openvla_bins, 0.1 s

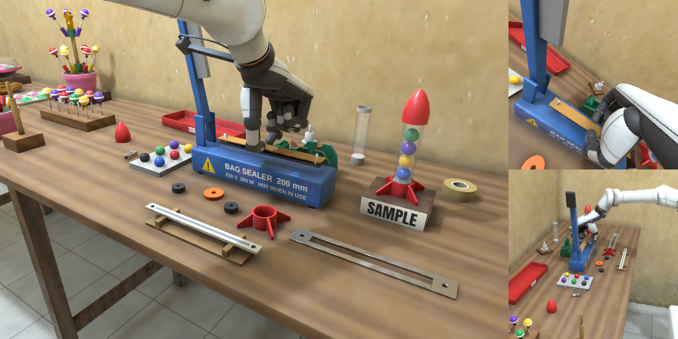R 26 -41 711, 0 91 42, 54 -35 76, 8, tips 24 44 155, 26 84 157, 9 62 97, -14 58 86, -30 54 78. Base. Camera 344, 0 -91 -42

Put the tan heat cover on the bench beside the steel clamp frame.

128 126 127 128 128 128 0 128 128 128 128 128 128 128 128 128 128 128 128 128 128 128 128 128 128
